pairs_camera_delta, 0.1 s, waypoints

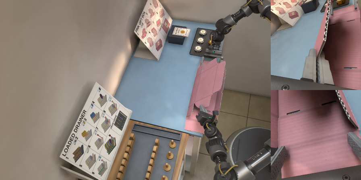R 511 -156 1866, -14 96 23, -94 -20 28, 110. L 388 101 1596, -9 -63 77, 87 33 37, 3. Base. Camera 2382, -13 -55 -83

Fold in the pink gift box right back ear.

R: position x=+2 y=+2 z=+5 rotation rx=+0.9 ry=+0.3 rz=-0.2 | L: position x=+19 y=+14 z=+14 rotation rx=-2.5 ry=-8.3 rz=+11.2 grip=-3 | base forward=+0 left=+0 turn_left=+0.0
